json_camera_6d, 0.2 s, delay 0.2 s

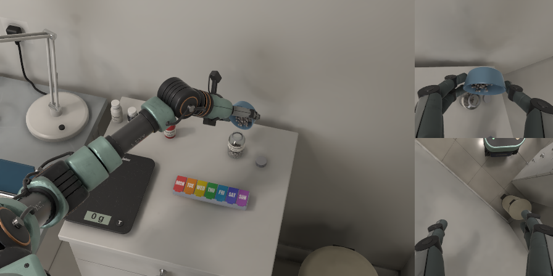R 439 415 913, -2 61 79, -51 -69 51, 126, tips 0 -75 146, 12 74 147, -12 74 147. L 81 -57 1361, 60 12 79, 78 10 -61, 62, tips 0 42 145, 12 -36 147, -12 -38 146. Camera 1175, 2 -61 -80
{"right": {"position": [0.439, 0.415, 0.913], "rotation": [-0.857, 0.396, -0.329, -0.514, -0.688, 0.511], "gripper": 0.126, "thumb": [0.000, -0.075, 0.146], "index": [0.012, 0.074, 0.147], "middle": [-0.012, 0.074, 0.147]}, "left": {"position": [0.081, -0.057, 1.361], "rotation": [0.149, -0.988, 0.033, 0.784, 0.098, -0.613], "gripper": 0.062, "thumb": [0.000, 0.042, 0.145], "index": [0.012, -0.036, 0.147], "middle": [-0.012, -0.038, 0.146]}}

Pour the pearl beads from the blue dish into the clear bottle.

{"right": {"position": [0.439, 0.415, 0.913], "rotation": [-0.857, 0.397, -0.328, -0.514, -0.689, 0.511], "gripper": 0.126, "thumb": [0.000, -0.075, 0.146], "index": [0.012, 0.074, 0.147], "middle": [-0.012, 0.074, 0.147]}, "left": {"position": [0.091, -0.050, 1.354], "rotation": [0.471, -0.868, -0.156, 0.632, 0.456, -0.627], "gripper": 0.047, "thumb": [0.000, 0.028, 0.143], "index": [0.012, -0.025, 0.145], "middle": [-0.012, -0.027, 0.145]}}
